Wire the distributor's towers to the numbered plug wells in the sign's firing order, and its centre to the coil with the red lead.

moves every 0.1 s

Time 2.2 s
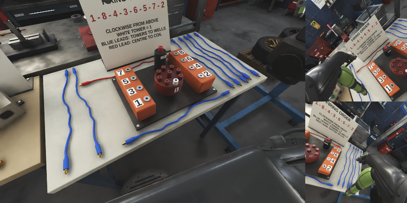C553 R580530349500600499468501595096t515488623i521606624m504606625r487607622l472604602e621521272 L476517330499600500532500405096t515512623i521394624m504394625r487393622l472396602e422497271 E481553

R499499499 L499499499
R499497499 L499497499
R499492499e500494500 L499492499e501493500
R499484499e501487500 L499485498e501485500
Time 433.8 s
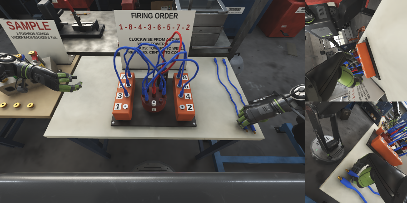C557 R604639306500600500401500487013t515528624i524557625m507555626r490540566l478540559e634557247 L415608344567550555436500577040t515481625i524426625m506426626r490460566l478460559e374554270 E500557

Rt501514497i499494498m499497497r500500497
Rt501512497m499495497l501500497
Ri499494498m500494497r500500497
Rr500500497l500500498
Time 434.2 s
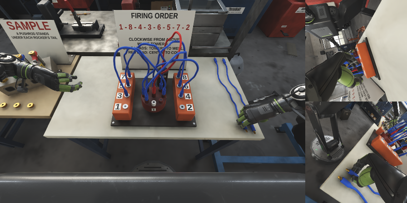C557 R604639306500600500401500487009t515531624i524556625m506555625r490540563l479540557e634557247 L415608344567550555436500577040t515481625i524426625m506426626r490460566l478460559e374554270 E500557

Rl500500498
R500499495500501500500r500500497l500500498
R500498489500502500500
R500497479500503500500t501511497r500501497l500501498
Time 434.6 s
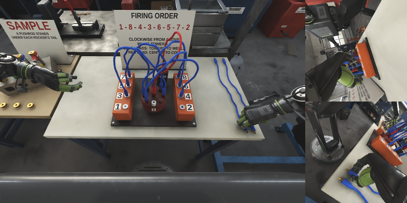C557 R605639304500600500401500489009t515531624i524555625m506555625r490540560l479540554e634555245 L415608344567550555436500577040t515481625i524426625m506426626r490460566l478460559e374554270 E500557

R500497470500505500500
R500498465500506500500
R500499466500506500500r500501498l500501498
R500499473500504501500
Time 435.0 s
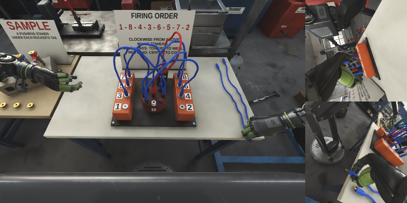C557 R605638291500600500400500497009t515531624i524555625m506555625r490541557l478541552e634547235 L415608344567550555436500577040t515481625i524426625m506426626r490460566l478460559e374554270 E500557

R500499482500503501500
R499499491m499495498r499501499e500498491
R499500496e500502495
hold
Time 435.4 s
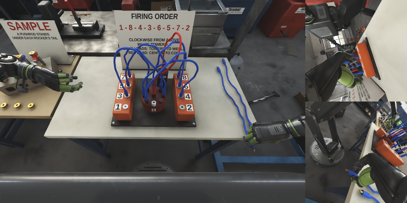C557 R604639286499600501400499500009t515531624i524555625m506555625r490542556l478541551e634545231 L415609345567550555436500577040t515481625i524426625m506426626r490460566l478460559e374554271 E500557

hold
hold
Rt500510497i499495498r500501500
R501500499t500504499i500498499m500498499
R502502499498500499500t500499500i500501500m500501500r500499500
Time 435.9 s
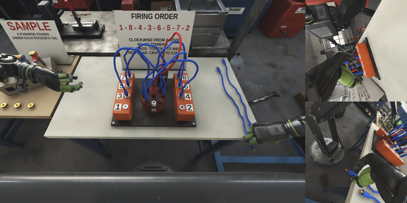C557 R605639286499600500400499500009t514531624i524555625m506555625r490543556l478541551e634546231 L415609345567550555436500577040t515481625i524426625m506426626r490460566l478460559e374554271 E500557

R502504499497501500500t500497500i500503500m500503500r500499500
R501504499498501500500t500496500i500505500m500505500
R501504498498500500500t501491500i500513500m500513500r500500503l500500502
R501502498t501494500m500511500r500499503l500499503
